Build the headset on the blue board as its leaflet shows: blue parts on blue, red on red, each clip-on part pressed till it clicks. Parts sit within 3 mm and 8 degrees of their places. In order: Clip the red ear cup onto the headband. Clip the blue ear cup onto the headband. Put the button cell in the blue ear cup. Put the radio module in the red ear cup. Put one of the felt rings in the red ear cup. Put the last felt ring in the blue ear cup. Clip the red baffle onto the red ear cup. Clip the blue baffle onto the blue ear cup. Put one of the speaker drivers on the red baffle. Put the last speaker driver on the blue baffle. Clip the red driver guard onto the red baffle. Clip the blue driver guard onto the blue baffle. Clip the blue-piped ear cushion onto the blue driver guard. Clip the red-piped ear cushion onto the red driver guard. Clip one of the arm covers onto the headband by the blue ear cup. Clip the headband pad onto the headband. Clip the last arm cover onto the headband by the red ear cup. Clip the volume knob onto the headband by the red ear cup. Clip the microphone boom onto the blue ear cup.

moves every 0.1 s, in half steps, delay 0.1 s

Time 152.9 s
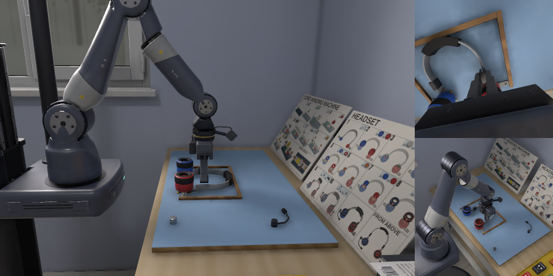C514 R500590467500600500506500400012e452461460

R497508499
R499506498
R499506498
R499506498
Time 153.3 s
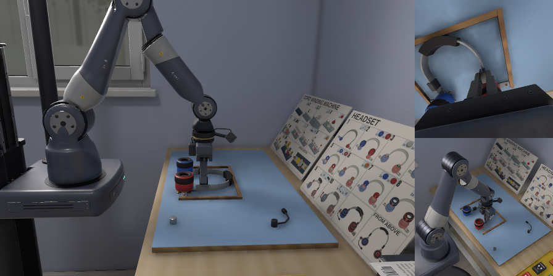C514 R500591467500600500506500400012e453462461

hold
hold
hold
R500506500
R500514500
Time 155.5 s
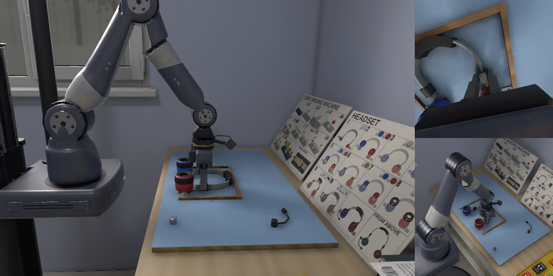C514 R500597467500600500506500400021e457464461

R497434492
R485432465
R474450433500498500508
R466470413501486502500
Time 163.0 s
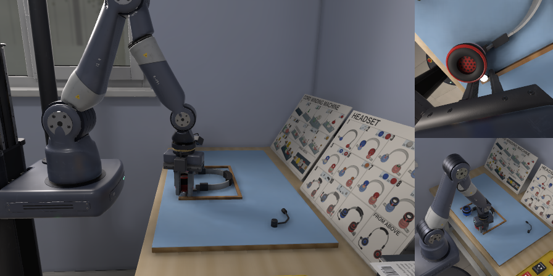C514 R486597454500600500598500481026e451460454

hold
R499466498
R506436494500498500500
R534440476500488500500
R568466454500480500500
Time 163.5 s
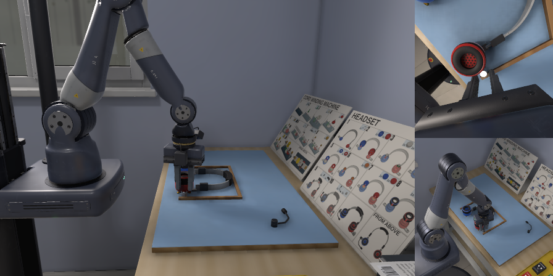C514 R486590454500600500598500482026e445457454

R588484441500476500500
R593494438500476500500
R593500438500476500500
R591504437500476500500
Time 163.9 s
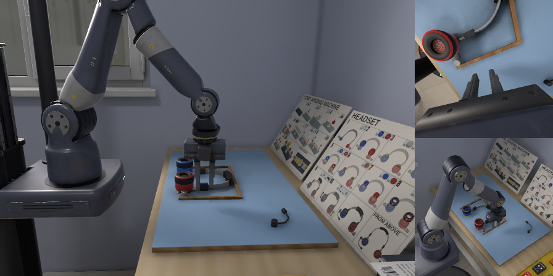C514 R504585443500600500600500498026e450460449

R592506436500474500500
R592508439499474498500
R592510439499476498500
R587512442499476498500
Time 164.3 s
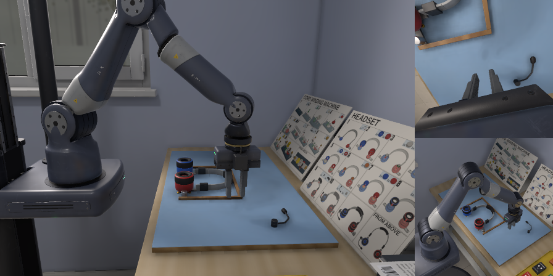C514 R524586429499600500598500518026e463470442

R576514449500476500500
R561514458500476500500
R544514469501480497500
R529510482501484497500
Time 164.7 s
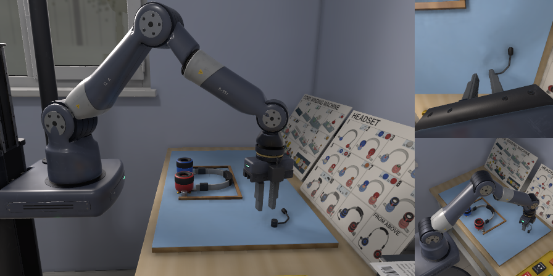C514 R541589418499600500594501535026e474482436

R513504491
R502500496
R497498499499500498500
hold
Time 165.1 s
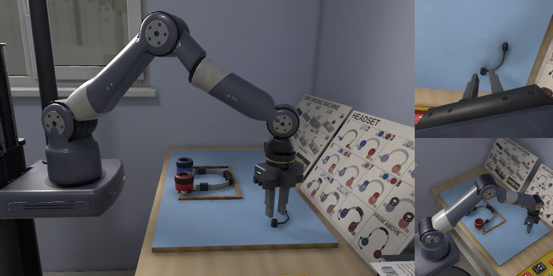C514 R545591416500600501591500542026e476485434

hold
hold
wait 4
R497512499
R498524497
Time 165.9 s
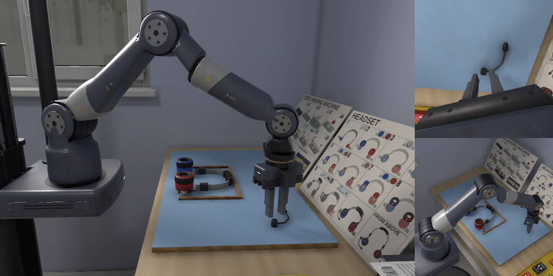C514 R545591416500600500591500542026e476485434

R498526497
R499518498
R497508499
hold
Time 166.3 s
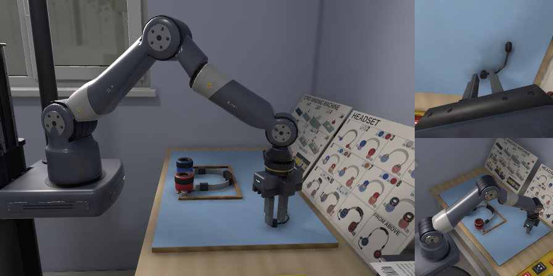C514 R544596415500600500591500542026e478487434

hold
R498498501500500500481
hold
hold
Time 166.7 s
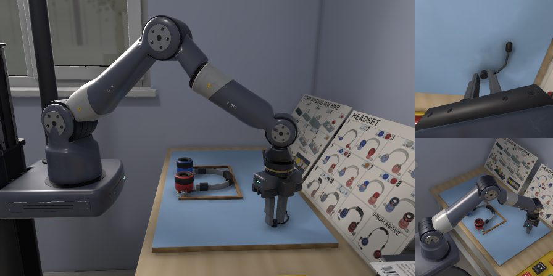C514 R544596415500600500591500542017e478487434

hold
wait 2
R499480498
R495462503
R479454530
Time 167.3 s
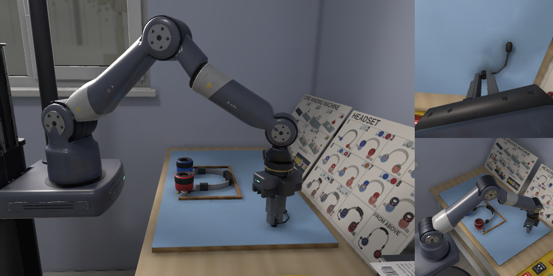C514 R544595415500600500591500542014e478487434

R459458559500508500500
R450460577500542500500
R443464586500580500500
R441470590501598502500
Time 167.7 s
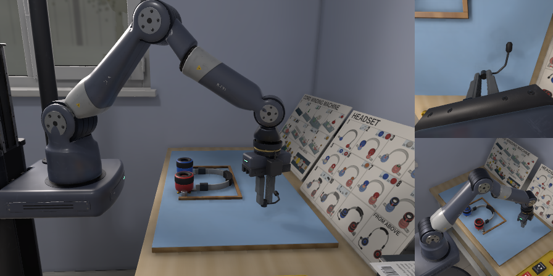C514 R538586426501600500596499529014e470476440

R439472591501602502500
R441472590501602502500
R441474590500602500500
R441476590500600500500
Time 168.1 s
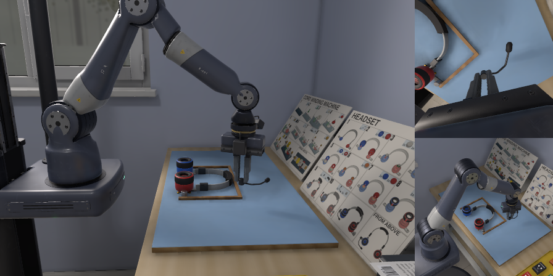C514 R525580446500600500590500457014e460466450

R441478590501600502500
R440478588501602502500
R442480587500602500500
R441482590502602499500
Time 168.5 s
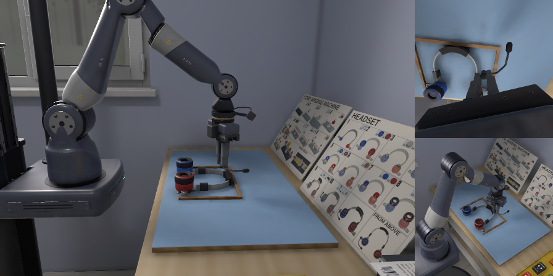C514 R512575465500600499536499407014e449459459

R442484592502602499500
R441486590501600502500
R442488592501602502500
R442494592500602500500
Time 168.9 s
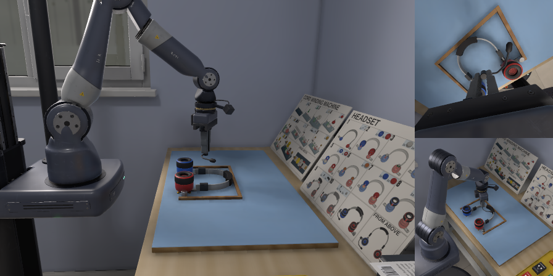C514 R500572485500600499462499407014e440456465

R441500590502598499500
R441510590502586499500
R447522584502566499500
R464542559501538502500
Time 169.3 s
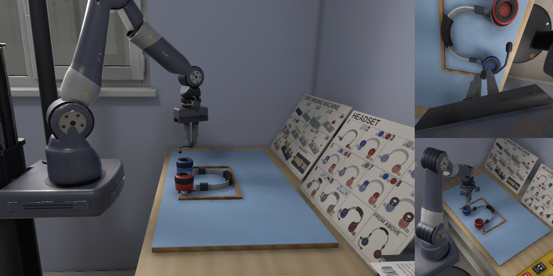C514 R487572505501600499411500454014e434455472

R482556528
R494552509
R498536501
R501518497
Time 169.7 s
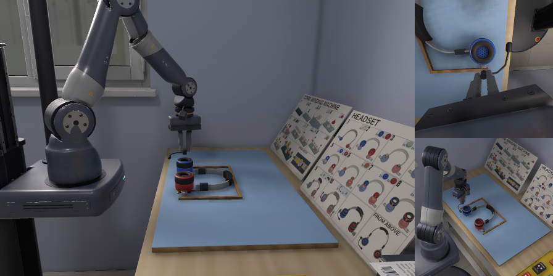C514 R481582513500600500405499470014e438458479

hold
hold
hold
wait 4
R501512497
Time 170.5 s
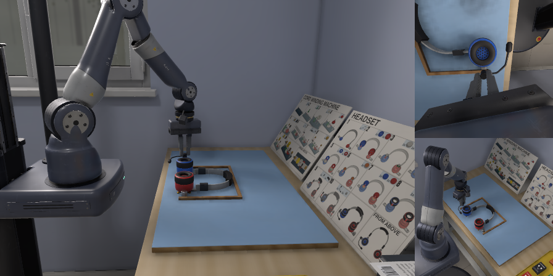C514 R482584513500600500405500470014e440459480

R502524499
R500534500
R500534500
R499528498
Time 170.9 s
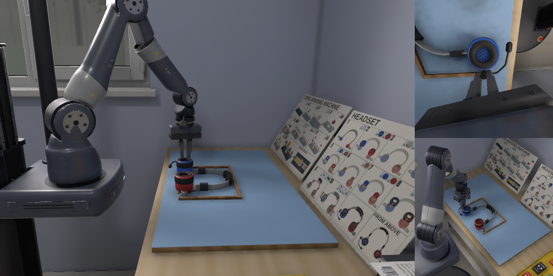C514 R482590513500600500405499470014e443461483

R499518498
R498512497
R499512498
R500516500
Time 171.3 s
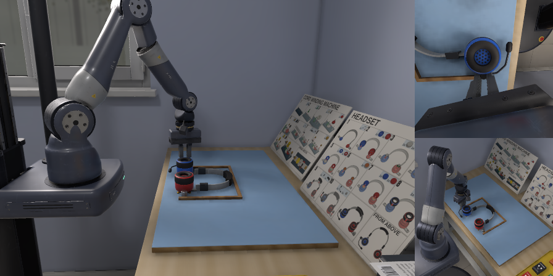C514 R482594513500600500405500469014e445463485

R499514498
R499516498
R499520498
R499522498
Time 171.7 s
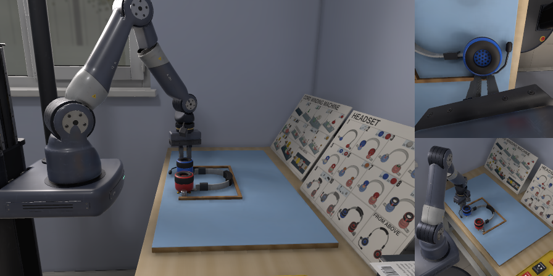C514 R482595513500600500405500470014e447464486

R499518498500500500500
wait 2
R499510498
R499502498500500500510
R499500498
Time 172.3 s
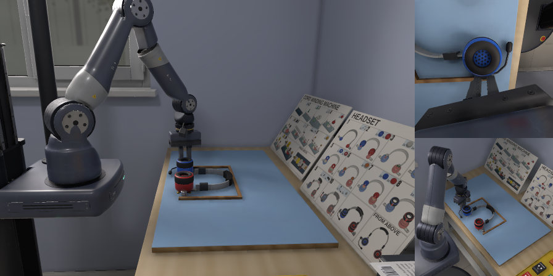C514 R482595513500600500405500470015e447464486

hold
hold
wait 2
R501480497
R501458497
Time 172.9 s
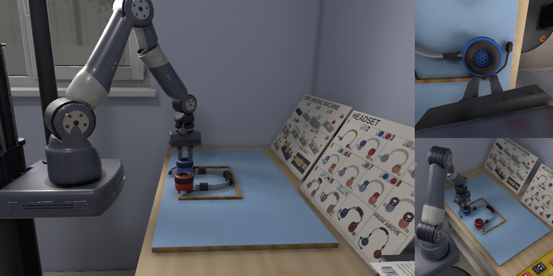C514 R482595513500600500405500470024e446464486

R499432498
R499416498500500500535
R499402498
R499400498
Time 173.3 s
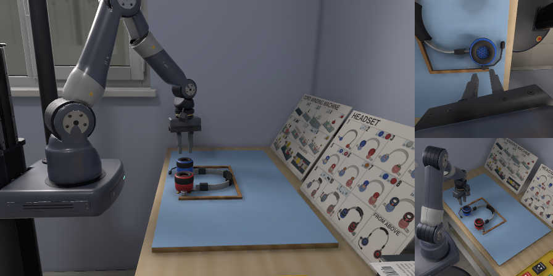C514 R482580513500600500405500470031e439458479

R499416498
R499438498
R499466498
hold
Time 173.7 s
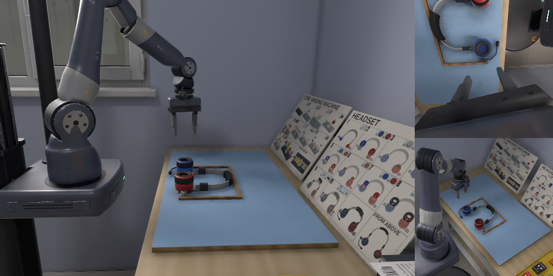C514 R482563513501600500405501470059e429453472

hold
hold
hold
hold
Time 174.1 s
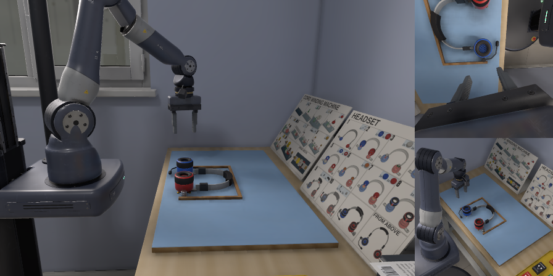C514 R482563513500600500405500470059e428453471

hold
hold
hold
hold
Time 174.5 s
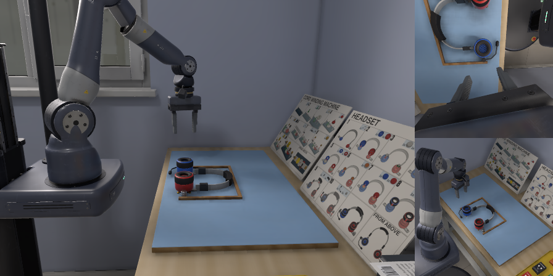C514 R482563513500600500405500470059e428453471

hold
hold
hold
hold
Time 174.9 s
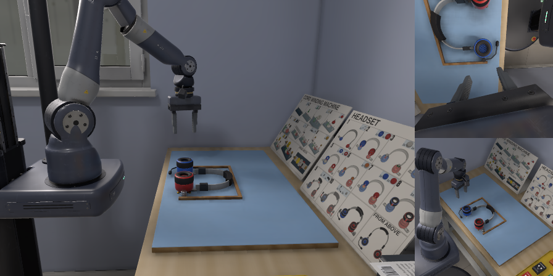C514 R482563513500600500405500470059e428453471

done
